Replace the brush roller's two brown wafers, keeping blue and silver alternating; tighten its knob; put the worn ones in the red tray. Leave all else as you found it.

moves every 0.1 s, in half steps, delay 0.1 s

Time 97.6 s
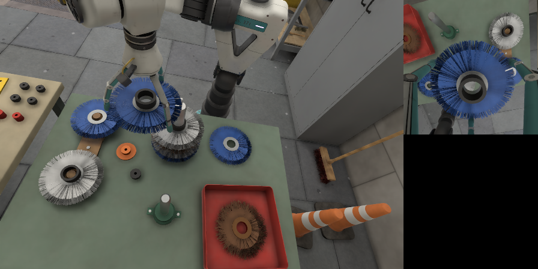C557 R477618341501600501431500572175t500400697i590552695m412552696e419563404

R385590442e483542527
R389598444i469483509m529482509e485540521
R391598444e491536516
R393600447
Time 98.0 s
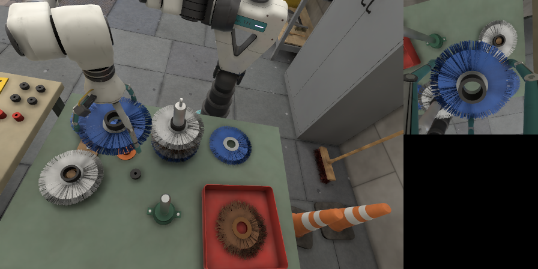C557 R457633331501600501431500572175t500400697i589552695m412552696e416570408

R391600446
R391600446
R393600447
R395598447
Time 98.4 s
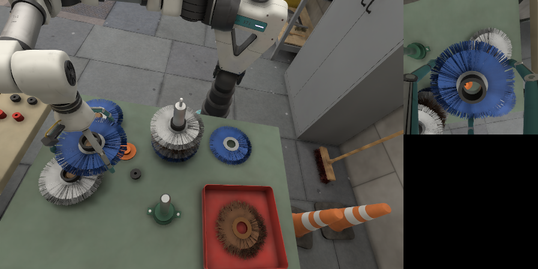C557 R439650322501600501431500572175t500400697i589553695m412551696e415576408

R398594449
R414592456
R434586467i469482509m530484509
R461574480e509526474
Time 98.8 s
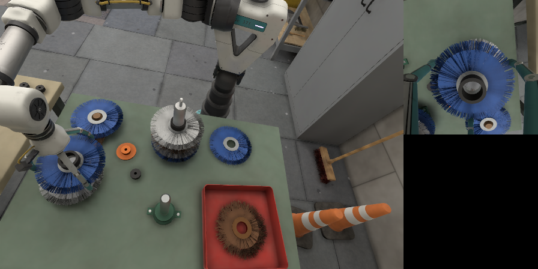C557 R422667313501600501431500572175t500400697i589553695m412551696e417582402

R480558491
R494534498
hold
hold
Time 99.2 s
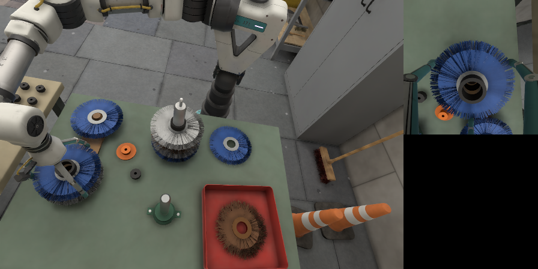C557 R418677311500600500431500572175t500400697i589552695m412552696e418586399

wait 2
R504498500t500510504i485491506m515492506
Rt500499500i500500501m500500501
R504500500t500499499i501500499m499500499
R502494502t500499499i501501499m499501499
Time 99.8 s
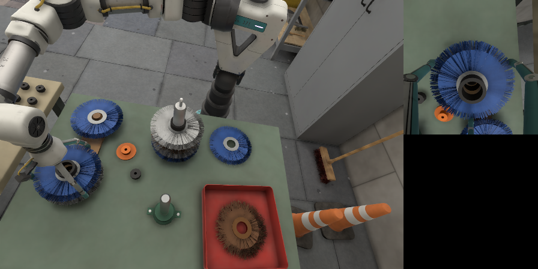C557 R418677311500600500431500572175t500399697i590553695m411552695e418586399

R502472502t500499498i501501498m499501498
R502444502t500498498i502501498m498501498
R502420502t500490493i507504494m493504494
R504410502t500484490i512507490m487507490
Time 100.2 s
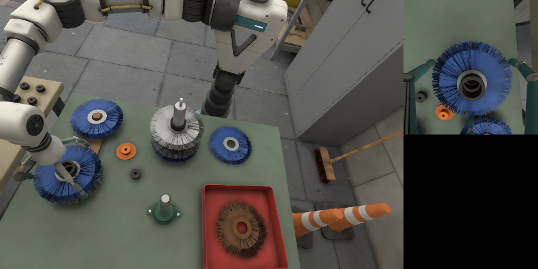C557 R418674311500600500431500572175t500397694i592554693m409553693e418585400

R504418504t500481490i514507491m485508490
R504434502
R502460502
R502480502
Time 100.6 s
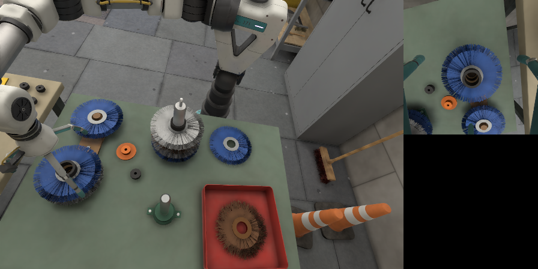C557 R418661311500600500431500572175t500377683i607562683m394562683e417581401

hold
hold
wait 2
Rt500514507i496498504m503498504
hold
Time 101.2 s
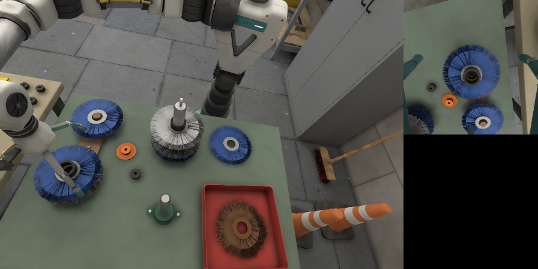C557 R418659311500600500431500572175t500376683i608562682m393562682e417580401

Rt500514507i496498504m503498504
Rt500514506i495497505m506496505
Rt500514506i494497505m507496506
Rt500514505i493496505m508495505
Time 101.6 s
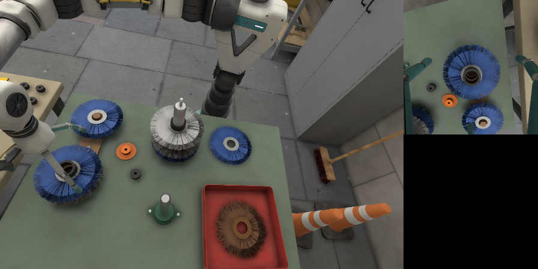C557 R418659311500600500431500572175t500394692i603559687m396560687e417580401

Rt500514504i491495505m509495505
Rt500514504i491495505m509495505
Rt500515504i492495505m507496505
Rt500515503i493496504m507496504
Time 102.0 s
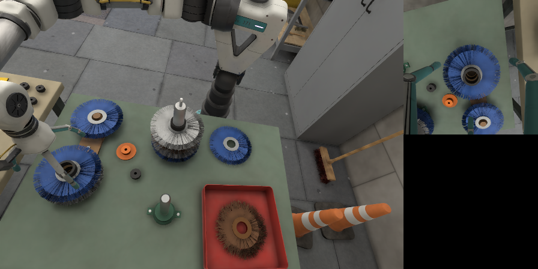C557 R418659311500600500431500572175t500413698i593554694m407553694e417580401

Rt500515502i493496504m507496504
Rt500515502
Rt500515502
Rt500515501
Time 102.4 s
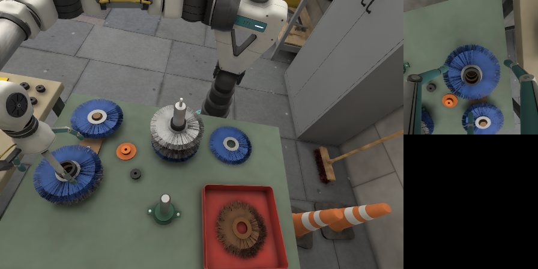C557 R418659311500600500431500572162t500433702i585549699m416549699e417580401

R509492512494496496500t500529499
R522488533485490485500t500529498
R537482556475482475500t500529496
R548478575468476464500t500527494
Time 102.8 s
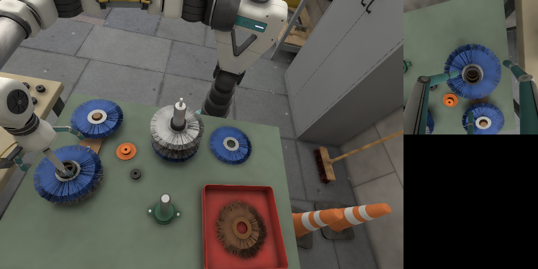C557 R419658312503600497430504571140t500464702i584548699m416548700e416581404

R554476583464470458500t500524494
R556476587464468452500t500520495
R558476587466468450500t500518496
R558476585469468448500t500517496
